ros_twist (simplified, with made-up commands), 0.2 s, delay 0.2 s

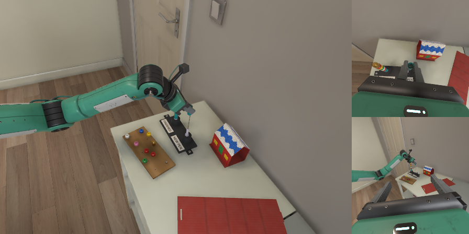R 448 -106 382, 45 88 -17, 89 -45 4, 110. L 771 417 187, 68 10 -73, 14 -99 0, 14. Base. Camera 557 -127 737, 20 67 -72, 97 -22 7

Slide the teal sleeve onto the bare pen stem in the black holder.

right_twist: {linear: {x: 0.000, y: 0.000, z: 0.000}, angular: {x: 0.00, y: 0.00, z: 0.00}}
right_gripper: {position: 0.110}
left_twist: {linear: {x: -0.001, y: 0.002, z: -0.105}, angular: {x: 0.00, y: 0.01, z: 0.00}}
left_gripper: {position: 0.000}
cmd_vel: {linear: {x: 0.000, y: 0.000}, angular: {z: 0.00}}
